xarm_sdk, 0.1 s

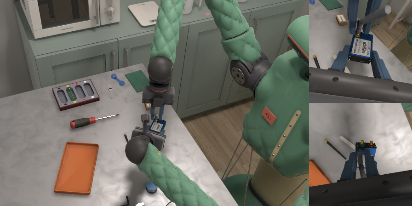R 529 -269 130, 8 12 -99, -79 61 1, 18. L 560 -231 103, -70 -51 -50, -58 81 -1, 45. Camera 1140 473 1164, -44 -55 -71, -81 58 6
right.set_servo_cartesian([528.5, -268.7, 130.2, 179.5, 8.1, -127.7])
right.set_gripper_position(139)
left.set_servo_cartesian([559.6, -231.1, 103.3, -179.1, -60.2, -145.2])
left.set_gripper_position(348)

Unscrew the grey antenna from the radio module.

right.set_servo_cartesian([529.1, -268.2, 130.7, 179.5, 8.0, -127.7])
right.set_gripper_position(0)
left.set_servo_cartesian([559.8, -230.8, 103.5, -179.0, -60.3, -145.2])
left.set_gripper_position(271)
